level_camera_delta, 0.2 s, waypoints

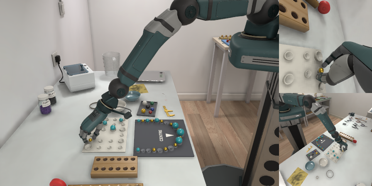R -199 549 710, -21 95 25, -75 0 -66, 10, tips 15 29 125, 15 64 126, 7 44 74. Camera 570, 0 44 90, 100 1 0

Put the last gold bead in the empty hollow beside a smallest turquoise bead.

R500500500500500500491t500506500i501493500m500500500
